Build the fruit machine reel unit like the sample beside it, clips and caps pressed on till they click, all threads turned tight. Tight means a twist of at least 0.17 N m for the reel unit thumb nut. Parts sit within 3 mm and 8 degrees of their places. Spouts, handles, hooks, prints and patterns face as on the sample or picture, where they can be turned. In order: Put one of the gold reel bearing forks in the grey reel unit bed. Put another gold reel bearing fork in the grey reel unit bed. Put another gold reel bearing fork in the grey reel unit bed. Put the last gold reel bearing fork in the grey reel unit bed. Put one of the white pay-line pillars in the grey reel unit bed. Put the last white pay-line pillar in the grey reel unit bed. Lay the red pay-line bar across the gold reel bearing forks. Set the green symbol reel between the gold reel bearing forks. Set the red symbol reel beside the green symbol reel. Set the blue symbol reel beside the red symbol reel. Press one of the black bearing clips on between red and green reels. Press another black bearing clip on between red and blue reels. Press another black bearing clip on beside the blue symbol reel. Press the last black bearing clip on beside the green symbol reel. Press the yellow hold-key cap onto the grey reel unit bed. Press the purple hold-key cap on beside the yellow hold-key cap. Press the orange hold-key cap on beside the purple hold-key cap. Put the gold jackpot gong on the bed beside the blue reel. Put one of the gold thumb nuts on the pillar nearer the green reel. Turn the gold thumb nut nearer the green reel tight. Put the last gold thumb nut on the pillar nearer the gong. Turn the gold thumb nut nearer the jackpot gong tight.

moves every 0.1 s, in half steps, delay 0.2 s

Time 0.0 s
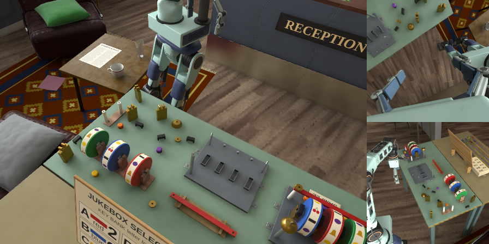C550 R526617471500600503434498575138e491536549

hold
B500501501
B501503502
B503507503
B504511505
B505515508
B506518510
B508521511
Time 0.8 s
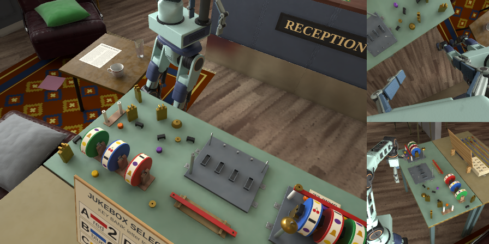C550 R528617468500600502433498574138e493536545

B509523512
B510526514
B510529515
B511531516
B512534518
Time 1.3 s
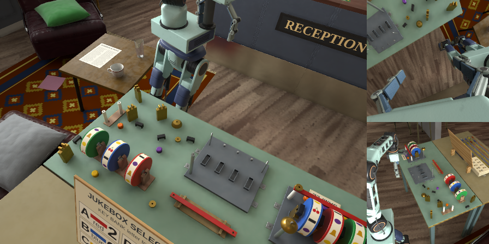C550 R538617457500600502429498571138e500536532

B513536519
B513537519
B513538520
B513538520
B513539520
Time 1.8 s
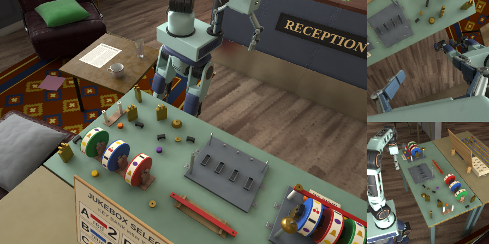C550 R555617442500600503425498566138e512536513

B514540521
B514539521
B514539521
B513538520
B513537519
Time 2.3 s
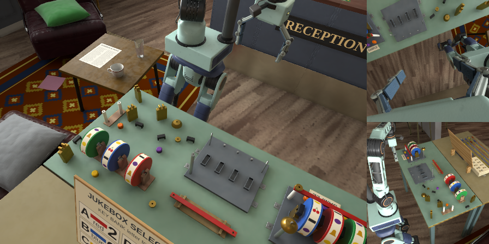C550 R574617426500600503420498560138e526536494

B513536518
B512533517
B511531517
B510529516
B509527514
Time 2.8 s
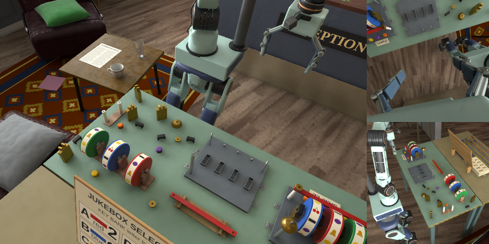C550 R593617413500600503416498554138e539537478

B509524512
B508521511
B506517510
B505514508
B504511506
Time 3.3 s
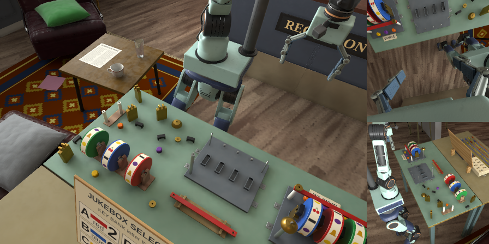C550 R606617405499600503413498550138e549537468

B503508503
B502504502
hold
hold
hold
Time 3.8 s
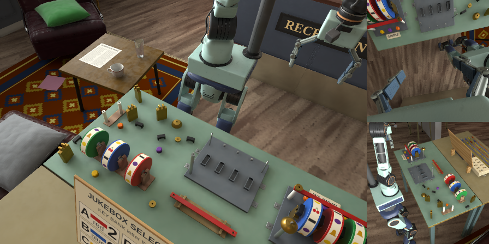C550 R611617403499600503413498548138e552537465

hold
E498500
E481504
E451511
E419518
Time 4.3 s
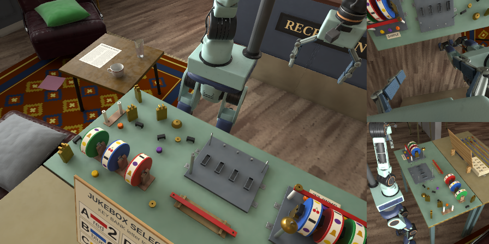C550 R610617403499600502413498548138e552536465

E397523
E395523
E413519
E445512
hold
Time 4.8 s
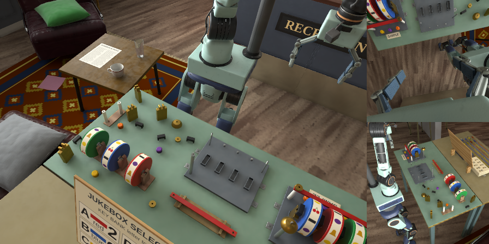C550 R610617403499600502413498548138e552536465

hold
hold
hold
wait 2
R500486500
R500476500
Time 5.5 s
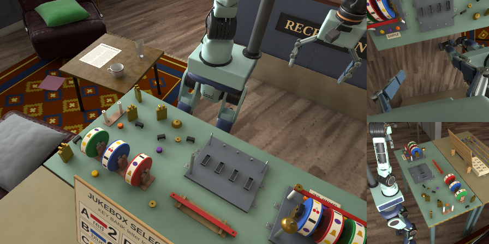C550 R610617403499600502413498548138e552536465

R500480500
Re490502491
Re483502485
Re482502483
Re482502483
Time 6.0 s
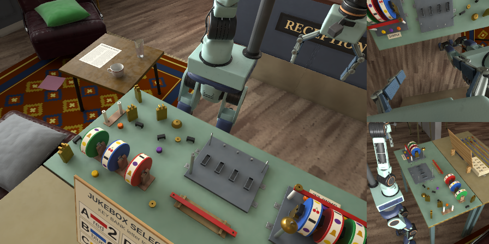C550 R610614403499600502413498548138e550537464

Re482504482
R500500500e478506479
Re474508474
Re472510468
R498494501500500500460e471510471
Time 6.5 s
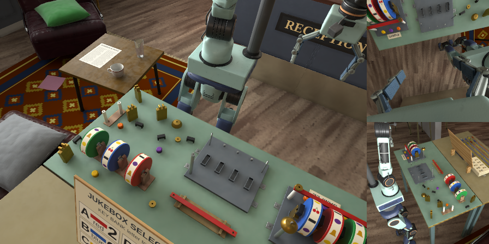C550 R610614403499600502413498548138e545538458

R481472506500496500460e476500505
R463456509499492498460e487488542
R458472513499490498460e495484558
R458498513500490500460e510486563
R459514510501492502465e510490556
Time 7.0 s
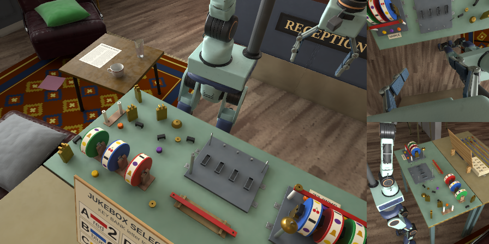C550 R605608404500600502411499545108e540537463

R459518510501492502500e486496529
R454520510500492500500e448504500
R434530514500488500500
R414542522500482500500
R405548526500480500500
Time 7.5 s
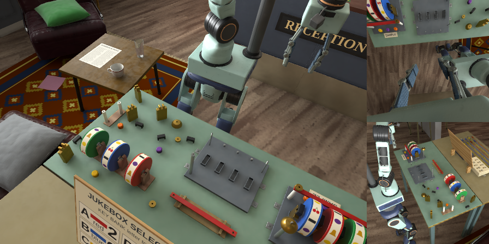C550 R594612407499600502407499537066e529537468

R403550526500478500500
R405550526500478500500
R404552524500480500500
R402552525501480502500
R405550526501480502500
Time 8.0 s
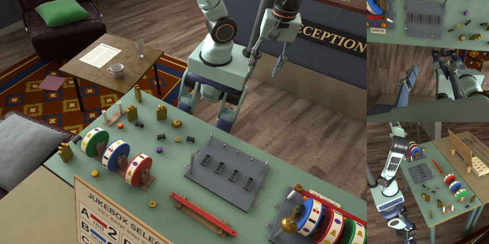C550 R568626414500600501402500518066e498549471

R407550525501480502500
R402552525501480502500
R402552525501478502500
R405552526500478500500
R405552526499480503500e446578563
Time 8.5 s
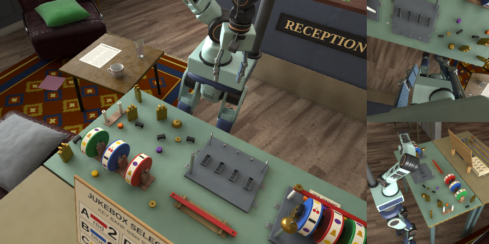C550 R541640421500600501400500499066e477566483

R402552525499480503500
R402552525501478502500
R404550524501480502500
R404550524501480502500e483574570
R404552524499480503500e489578569
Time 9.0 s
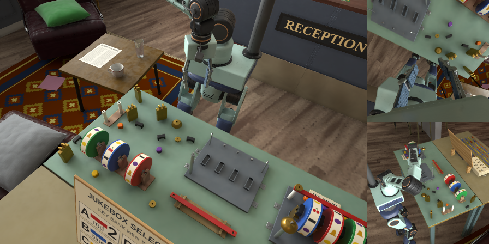C550 R515654428501600500402501479066e465589502

R408558522499480503500e497572562
R413566520501482502500e501564551
R437566515501488502500e503550533
R463562509502492504500e498540522
R484546504e496526506
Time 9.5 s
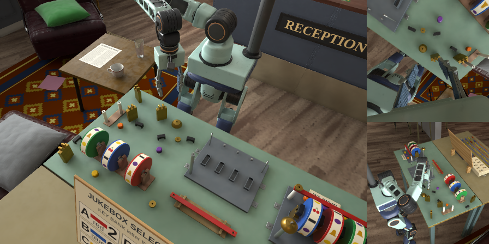C550 R491670434502600500407501462066e464608518

R494528500
R497512499
R500504500
hold
hold
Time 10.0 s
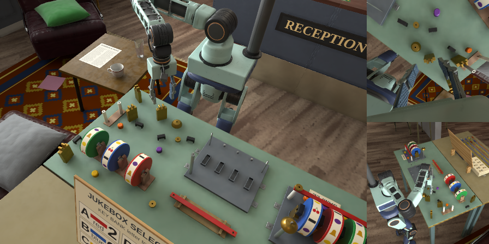C550 R488679435500600500408500460066e463612519

hold
R496512502
R491526504499502498500
R490546502
R494562502498502501500e499536509
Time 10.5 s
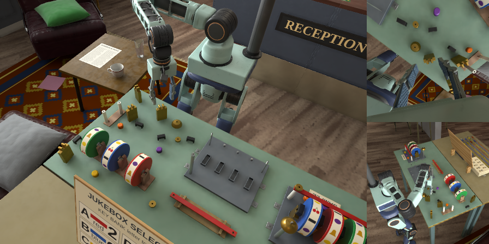C550 R487681435500600500408500460066e464613519

R498566501e498540501
R500558500e497536499
R500542500500500500500
R502526499
R500512500
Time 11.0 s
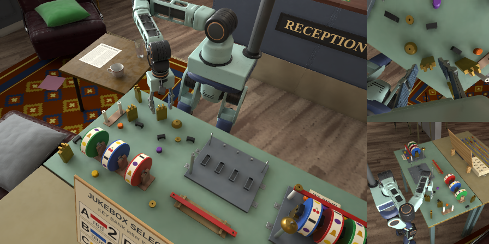C550 R486697435500600500408500461066e463622520

hold
hold
R501498502500500500460
R501500502500500500460
R500500500500500500460
R500500500500500500460
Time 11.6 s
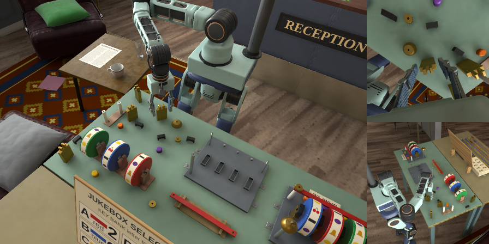C550 R486698435500600500408500461059e463623520

R500500500500500500490
R500500500500500500490
R500500500500500500490
hold
hold
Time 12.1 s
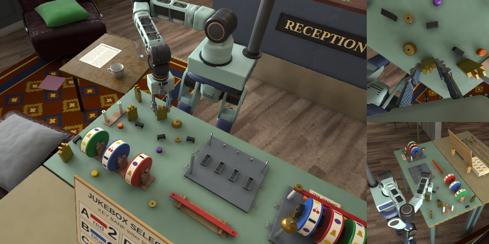C550 R486698435500600500408500461045e463623520

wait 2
R500488500
R500474500
R500450500e502478499
R502428499e503466501
R508410493500498500500e501452491
R517402482499496498500e498446475
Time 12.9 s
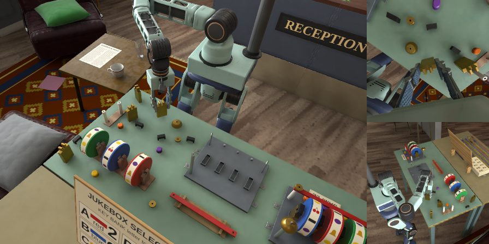C550 R486688435500600500408500461045e464618520

R538416461499492498500e486452445
R559436444498488496500e480458418
R573466429498486496500e476470398
R579484425498484494500e479480385
R581496422498484494500e486486380
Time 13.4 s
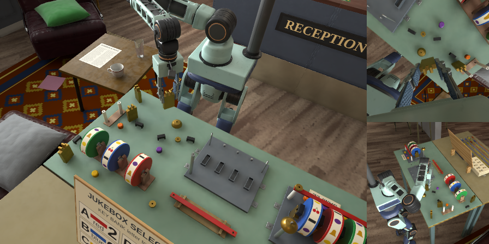C550 R498669424502600499411501454045e460605504

R581498424498484494500e493490382
R581498424496484495500e503490384
R581498422496484495500e512490385
R579500423498484494500e519498387
R581498422498482494500e527500385
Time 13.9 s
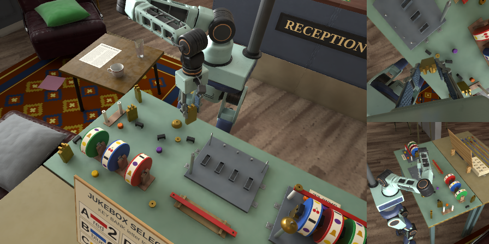C550 R520668403506600498420504441045e459601471

R579498423496484495500e536502391
R579498425496484495500e540504397
R579498425498484494500e546504401
R582498421498484494500e553506403
R579498423498484494500e555508413
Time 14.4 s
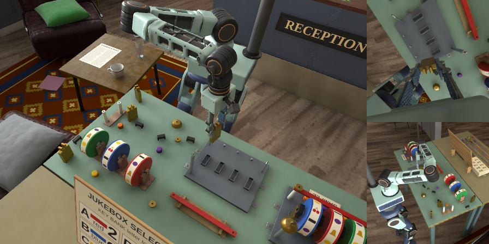C550 R542668381510599499430506429045e469602440

R579500423498484494500e562512414
R578508425498484496500e564514422
R576520426497484497500e564522429
R563546438497488497500e556534441
R550570452498490496500e542546455
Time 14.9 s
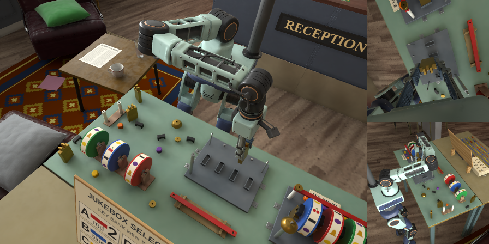C550 R564670361514599500442509419045e487605417

R525576472e519542477
R509568490e501536493
R499546498497500499500
R498528501
R498510501
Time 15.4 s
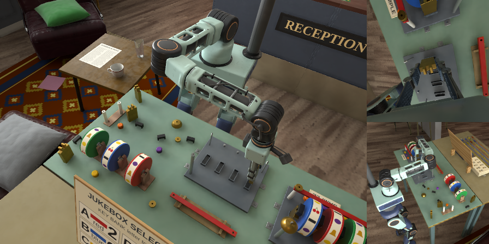C550 R571687354516599500446509416045e493615410

R498502501
hold
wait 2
R496508500
R493518499
R495516498
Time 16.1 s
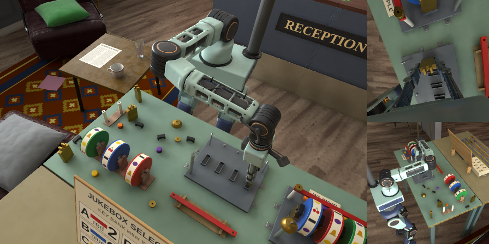C550 R571689354516599500446509416045e493616410

R497508499
R496502500
R493500499501500502500
R497500497503500507500
R505502496507500512500
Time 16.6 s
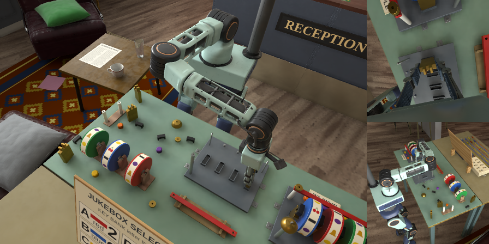C550 R569692353516599500446509416045e493617410

R507504495506500515500
R506506498503500514500e533494480
R504508500496500512500
R505510502493500509500
R503508503492500507500
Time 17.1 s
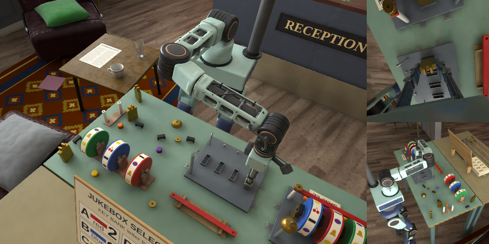C550 R571693353505600505446507416045e501615405

R502506504493500505500
R501504502
hold
hold
R500502500500500500515
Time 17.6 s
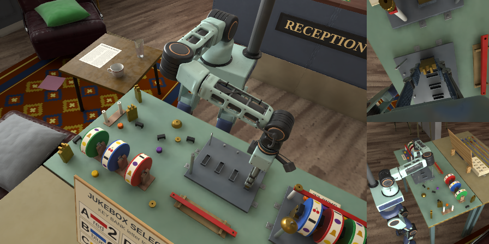C550 R572695353501600499446500416045e501614405

hold
hold
hold
hold
hold
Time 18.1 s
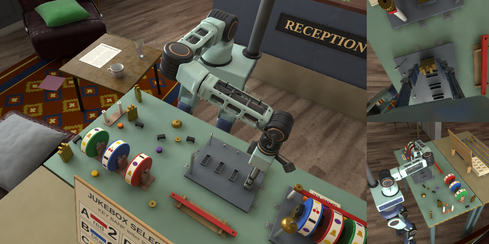C550 R572695353501600499446500416060e501614405

R500492500
R500480500
R496460502e499486503
R491438506e493470509
R474432517500502500506e475462523
R443444536501504502500e449468540
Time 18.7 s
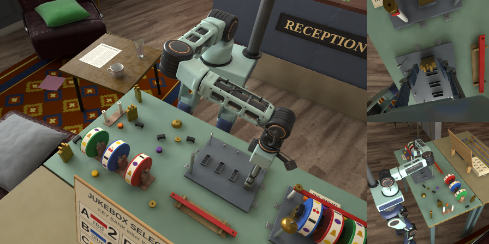C550 R571689354501600499446500416060e500610406

R420462552501506502500e428476557
R413480557500506500500e422482568
R411490558502506499500e424488574
R412494559502508499500e429496576
R410496560502508499500e432494584
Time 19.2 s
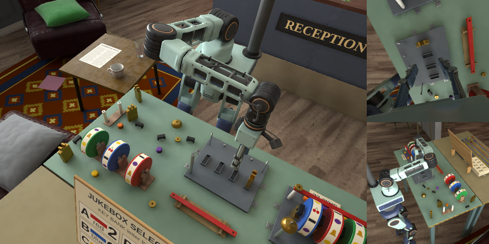C550 R554678365500600498442499418066e483603422

R411494558503506501500e439496585
R409494558503506501500e445498589
R410496560503508501500e450500594
R412496559501506502500e456500598
R411496558501506502500e461500602
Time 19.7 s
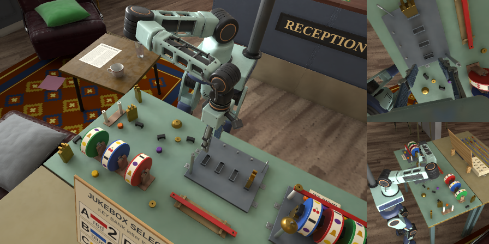C550 R529676382500600499437500422066e466603447

R409494558502508499500e469500605
R411494558502508499500e477504602
R411494558503506501500e482510600
R409494558501506502500e490510599
R410496560501506502500e497504600
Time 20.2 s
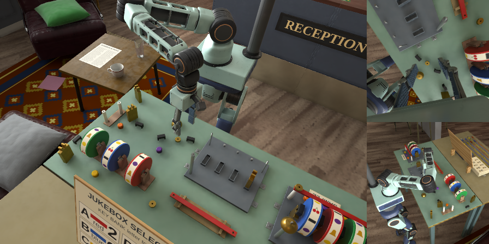C550 R505675398501600499432500427066e458604475

R412496559501506502500e503504594
R409494558503508501500e506510590
R411494558503508501500e512508582
R411496558501506502500e516506576
R409496558501506502500e517510573
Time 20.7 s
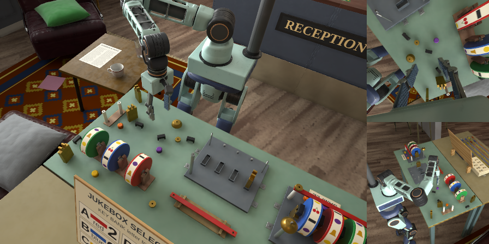C550 R481673414501600500428500431066e459607501

R409502558501508502500e518510566
R411512558501508502500e518512555
R431526547e514520544
R456540529501502502500
R479540513501502502500
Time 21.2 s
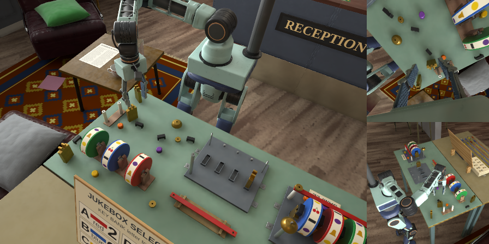C550 R457675430501600500423500436066e464611518

R493528503
R498516501
hold
hold
hold
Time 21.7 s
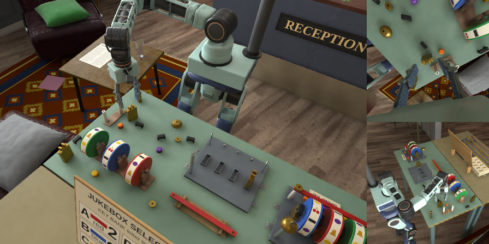C550 R453682433500600500423500436066e464614520

R503510501
R503524503
R504542505e499528503
R503554503e497536499
R501556502e498534501
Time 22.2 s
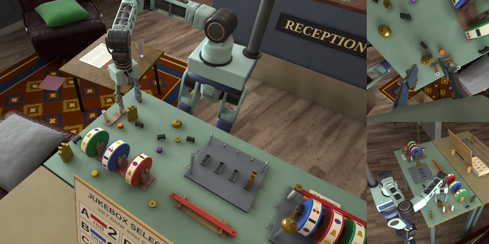C550 R453686433500600500423500436066e464616520

R500550500500500500500
R500536500
R500522500
R500508500
hold
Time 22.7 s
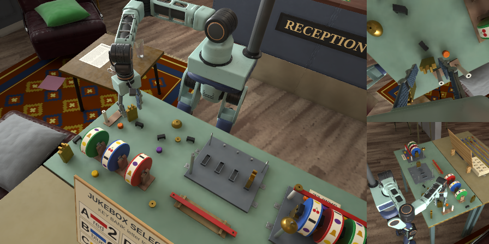C550 R453698434500600500423500436066e463622520

R500500500500500500460
R500500500500500500460
R500500500500500500460
R500500500500500500460
R500500500500500500460
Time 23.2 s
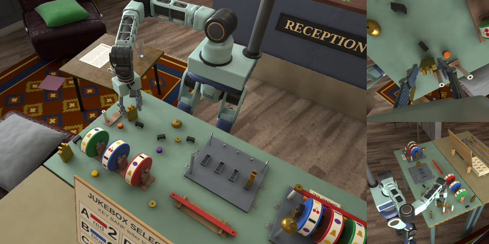C550 R453699434500600500423500436051e463623520

R500500500500500500490
R500500500500500500490
R500500500500500500490
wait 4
R500488500
R502474499
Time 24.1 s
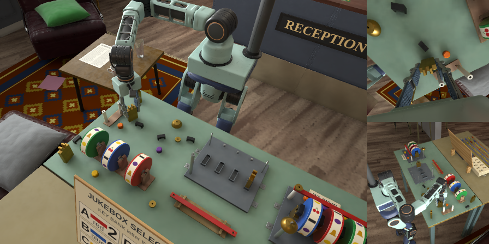C550 R454699434500600500423500436045e463623520

R507452495e500478494
R517436489500498500500e498472490
R546442469501496497500e490472470
R572458449500494496500e482476451
R589476438500492496500e478490440
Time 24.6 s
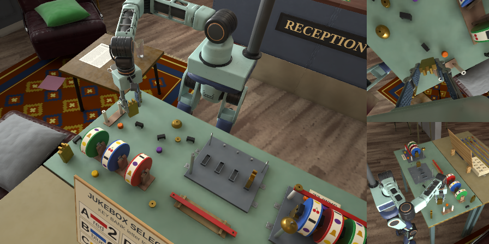C550 R458687430501600500424501435045e463616518

R593488436498492496500e479494431
R594496438498492494500e481496428
R593494436498492494500e484494422
R591494437498492494500e488496412
R593494436498492496500e491496404
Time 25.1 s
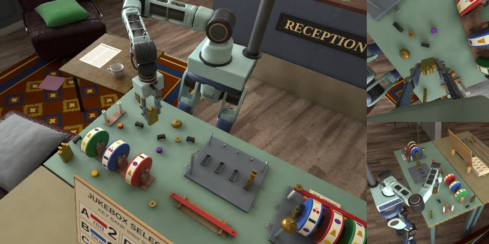C550 R483683413504600500429503430045e457614498

R593496436498492496500e496498405
R595494436498492494500e502500400
R593494436500492494500e507502400
R589494438498492496500e515500399
R591496437498492496500e523496398
